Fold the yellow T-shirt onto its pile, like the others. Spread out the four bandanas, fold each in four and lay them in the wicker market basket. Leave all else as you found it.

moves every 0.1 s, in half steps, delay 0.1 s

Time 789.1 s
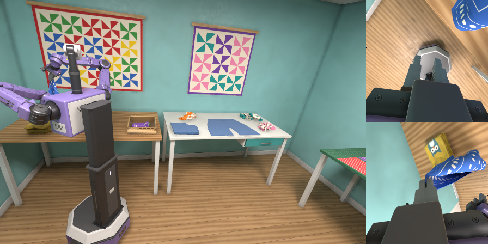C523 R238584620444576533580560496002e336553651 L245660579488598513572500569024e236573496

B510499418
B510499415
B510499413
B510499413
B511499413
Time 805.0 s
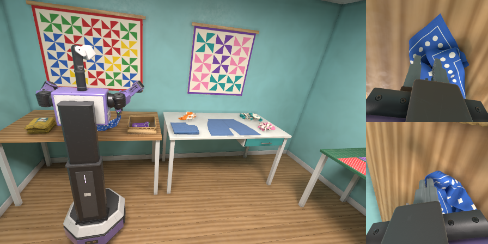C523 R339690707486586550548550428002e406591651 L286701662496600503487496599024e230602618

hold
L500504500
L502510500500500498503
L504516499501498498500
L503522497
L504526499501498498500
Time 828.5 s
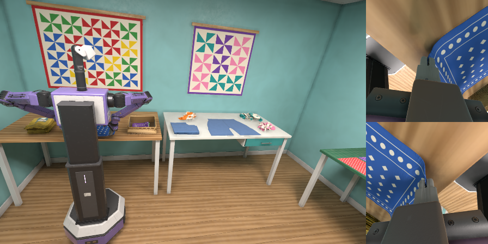C523 R342710635465592520572539443002e427612642 L262709620525592532546460579002e193612560

R494454533472518497500e502454500 L496448534473480492500e502482522
R494454534473520499500 L495450536473480490500
R494454534471522499500 L495452536473478490500
R496454532471524499500 L495450536472478488500
R494454534469526502500 L495450536474476488500
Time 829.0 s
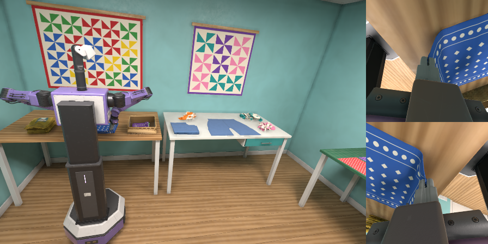C523 R341700643469595505563524426002e427602642 L261698628527595517530475592002e193608565

R494456534469526502500 L495450538474474486500
R494458534470526504500 L495454538474474486500
R494464533469526502500 L495460538474474486500
R496470532469526502500 L495468536472474488500
R495478530469526500500 L496476534472474488500
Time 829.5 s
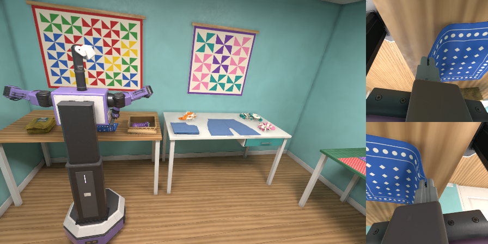C523 R339691650467594490547507412002e429597641 L260688636534594503510493599002e195604571

R495484528468524498500 L495482530470476489500
R496488524473520499500 L496488526475480492500
R496494517479516499500 L497494519482486494500
R498496509489510499500 L499498511489492497500
hold
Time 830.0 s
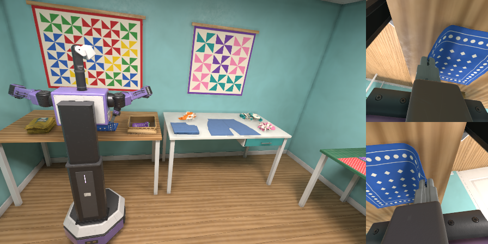C523 R338688656465591476532488406002e427599642 L259685642541591492494511599002e197603579

hold
hold
hold
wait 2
B505500499
B517500497
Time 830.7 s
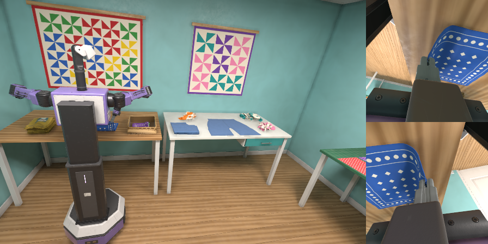C523 R338687656465591476531487406002e427599642 L259685643541591491494513599002e197603580

L500500502 B534500495
B547500493
B555500491
B554499491
R500500500498500500500 B547500492
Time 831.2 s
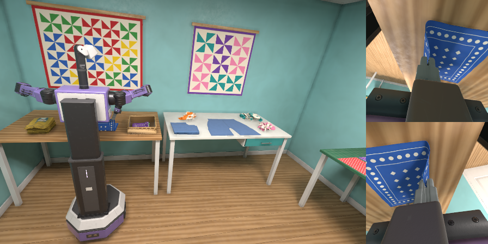C523 R336688676465591477529487405002e424599662 L256685665541591490496513599002e193603606

R502498493 B534500495
B517500498
hold
hold
hold
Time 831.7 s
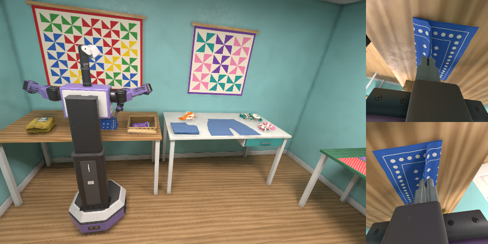C523 R335688688464590476528486405002e423599671 L255685677541590489497513599002e191603617

hold
hold
hold
hold
hold
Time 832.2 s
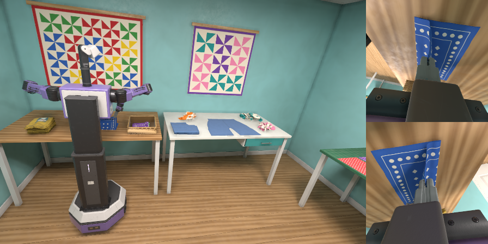C523 R335688687464590476528486405002e423599670 L255685677541591489497513599002e192603616

hold
hold
R496504509495504497500 L497506511496496501500
R494508518491506496500 L495510520490490501500
R489516530486512493500 L489518532484482502500
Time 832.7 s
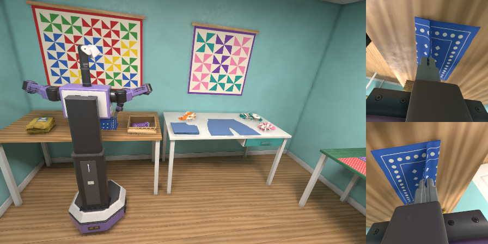C523 R335688687465590476528486405002e423599671 L255685677541591489497513599002e192603617

R488522540481516490500 L486526541478476502500
R487528545481518488500 L487534547476476502500
R489530544481516490500 L488538549478476503500
R490534542483514492500 L491540548480482503500
R493536539485514491500 L493540545484484504500
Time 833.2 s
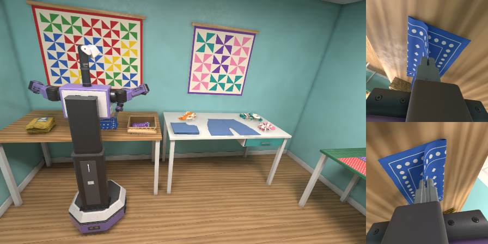C523 R332693695468589468516472405002e414602676 L253690685542589482481528594002e197605627

R495540538487512491500 L496544540484488504500
R495544536487512491500 L495548538484488504500
R494548534487514491500 L495550536484486504500
R495548530488516493500 L494550534486486502500
R496544524488514493500 L496546526488486501500
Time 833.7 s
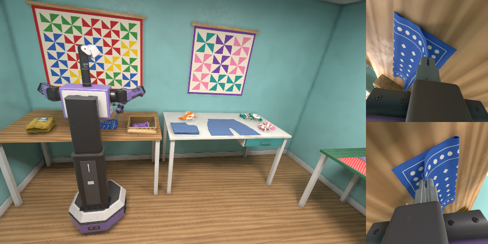C523 R331702704470587461505461408002e403609681 L251700695542587474471540587002e206612639

R499538519490512494500 L497542519490488501500
R499528513493510496500 L498532515492490502500
R501522510495508497500 L499524511494494501500
R499512504 L500514506
hold
